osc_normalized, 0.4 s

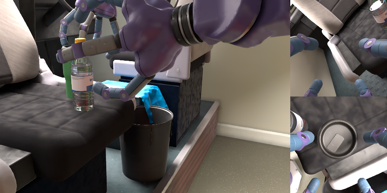R 795 12 579, 21 20 -96, 23 -96 -15, 128, tips 0 -74 179, 75 0 179, 0 73 179, -73 0 179. L 587 388 630, 93 -23 -29, -25 -97 -2, 109, tips 0 65 179, 65 0 179, 0 -64 179, -65 0 179. Camera 340 872 713, 27 -91 -30, -96 -29 1

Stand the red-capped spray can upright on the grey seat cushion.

[-0.011, -0.021, 0.017, 0.000, 0.000, 0.000, -0.31, 0.000, 0.000, 0.000, 0.000, 0.000, 0.000, 0.000, 0.000, 0.000, 0.000, 0.000, 0.000, 0.000, 0.000, 0.000, 0.000, 0.000, 0.000, -0.12, 0.000, 0.000, 0.000, 0.000, 0.000, 0.000, 0.000, 0.000, 0.000, 0.000, 0.000, 0.000]
